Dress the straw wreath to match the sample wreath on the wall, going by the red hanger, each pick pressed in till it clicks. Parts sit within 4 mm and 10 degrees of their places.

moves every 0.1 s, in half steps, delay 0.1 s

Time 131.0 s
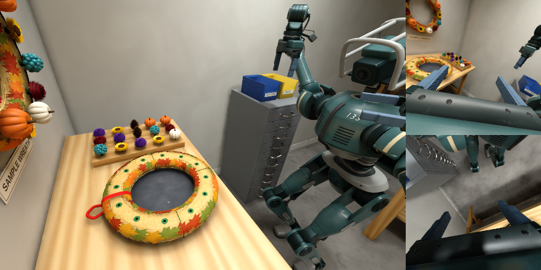C531 R588542455499600500518500402110e620518517 L602539357418507557556489582110e638604297

hold
R500496500 L500496500
R500486500e500486500 L500486500e500486500
R500474500e500472500 L500474500e500474500
R500462500e500462500 L500462500e500462500
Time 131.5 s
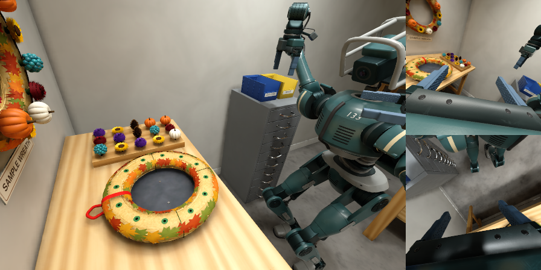C531 R588540455499600500518500402110e620517517 L602537357418507557556489582110e639602297

R500452500e499458497 L500452500e501450496
R500448500e499456497 L500448500e501448496
R500452500e499456497 L500452500e501452498
R500458500e500458500 L500456500e500456500
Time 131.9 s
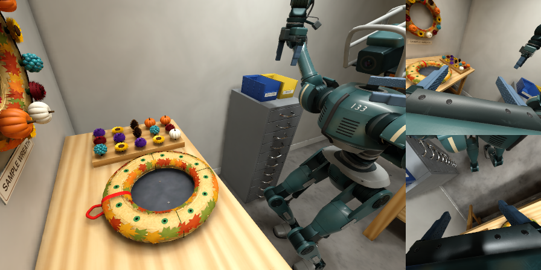C531 R589530455499600499518500402110e620509516 L602527357418507557556489582110e639593296

R500458500e500458500 L500458500e500458500
R500460500e500458500 L500462500e499462502
R500462500e500460500 L500462500e499462502
R500460500e500460500 L500460500e500460500
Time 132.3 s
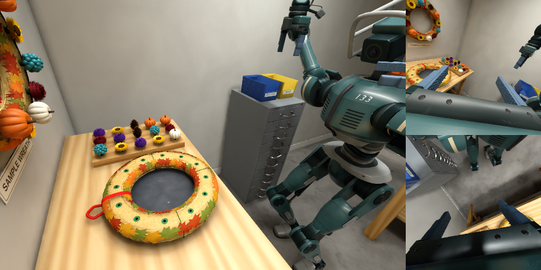C531 R588521455499600500518500402110e620500516 L602518357418507557556489582110e639584296

R500460500e500460500 L500460500e500460500
R500462500e499460502 L500460500e500462500
R500460500e500458500 L500460500e500460500
R500460500e500458500 L500460500e500460500
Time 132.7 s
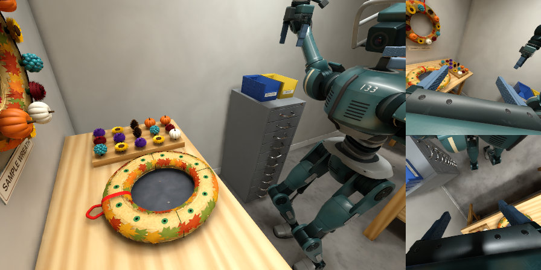C531 R588513455499600500518500402110e620491516 L602510357418507557556489582110e639575296

R500462500e500460500 L500462500e499462502
R500468500e499462504 L500468500e499470504
R500480500e499472504 L500480500e498482506
hold
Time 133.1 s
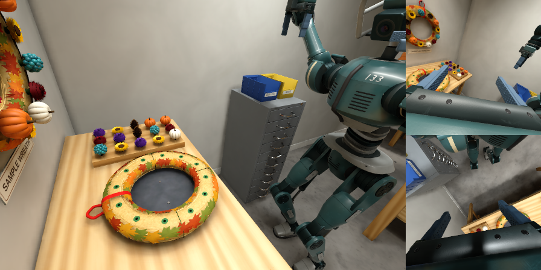C531 R589505455499600500518500402110e620483517 L602502357418507557556489582110e639567297

hold
hold
hold
hold
B502500501
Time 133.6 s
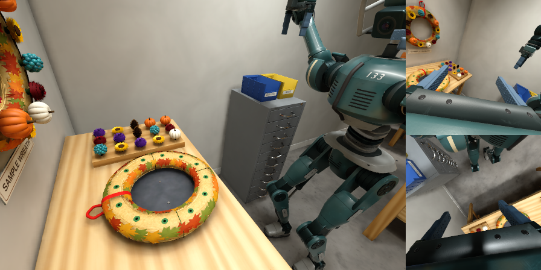C531 R589505455499600500518500402110e620481517 L602502357418507557556489582110e638567297

B508498505
B519494511
B531491517
B542488523
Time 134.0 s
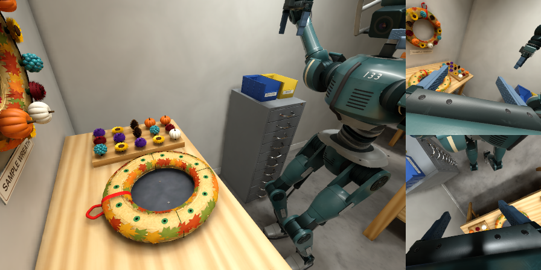C531 R583504454499600500520500402110e615481517 L599502356417507555555489583110e637567297

B550487528
B556485532
B562484535
B565483537
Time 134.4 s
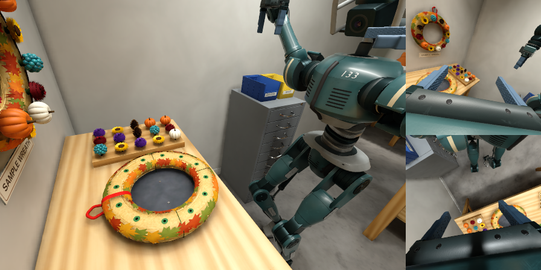C531 R558505448499600500528500404110e587481513 L582502352413507548547489587110e626567296

B565483537
B564483537
B561484534
B555486531
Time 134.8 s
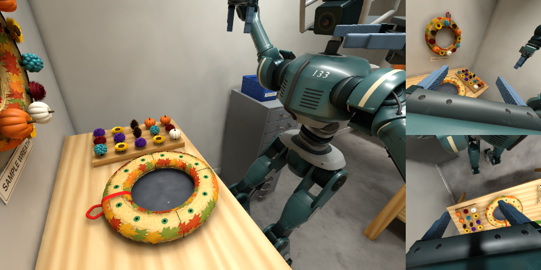C531 R527505437500600499539500408110e549481505 L562502344408507538537489592110e611567293

B547487527
B538489522
B527492515
B515496509
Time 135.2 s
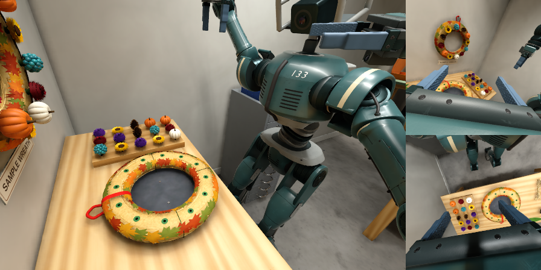C531 R507505428500600500545500411110e522481496 L548502338405507531531489595110e601567291

hold
hold
hold
hold
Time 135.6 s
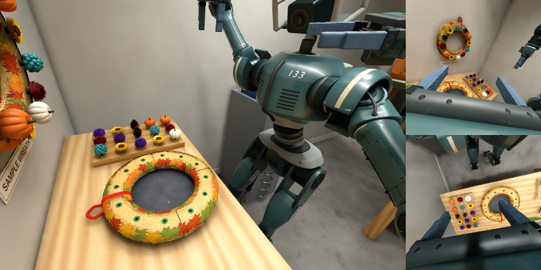C531 R505505426499600499546500411110e516481494 L547502337405507531530489595110e599567290

hold
hold
hold
hold
R497502498500502500500
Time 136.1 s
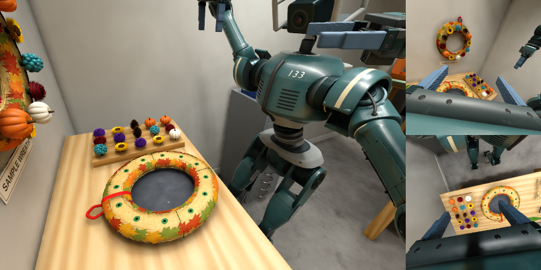C531 R505505426500600499546500411110e517481495 L547502337405507531530489595110e599567290

R492506494499508502500
R484510491501514503500e487506494
R475514487499518504500e478510490
R468518483498524506500e474512489
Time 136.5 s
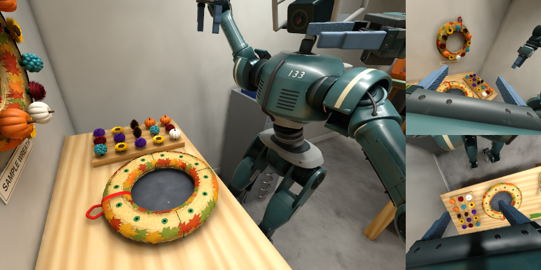C531 R502506425498600500540500408110e516482494 L547502337405507530530489595110e599567290

R462522478495530507500e472514488
R457528475495538507500e467520485
R449532472494542508500e464524482
R444538469493546510500e459528482
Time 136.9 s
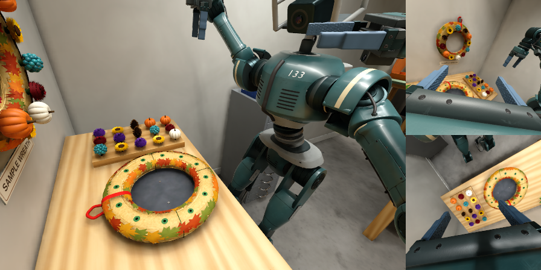C531 R494511421493600498517499401110e509485491 L547502337405507530530489595110e599567290

R439542465490552510500e456532479
R437546464487556508500e455538481
R434550462484560509500e453544480
R432552461482562509500e455548481
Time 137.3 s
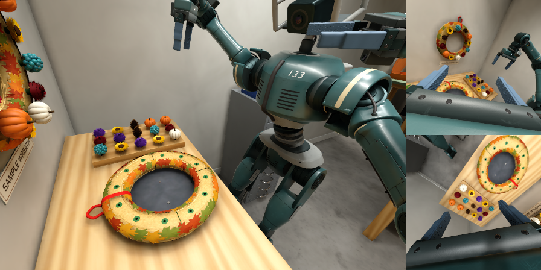C531 R481521413485599495479491403110e500492487 L547502337405507530530489595110e599567290

R430554461479564510500e455554481
R428558463475568507500e456558482
R428564463472572505500e458564483
R429566466469572506500e461568486
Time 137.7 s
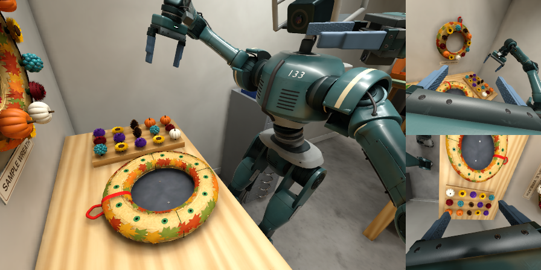C531 R466533405476596489437476426110e491503483 L547502337405507530530489595110e599567290

R428566467468572504500e465572488
R432564472466572503500e471572490
R434566476464572502500e476574493
R438568481463572501500e479578495
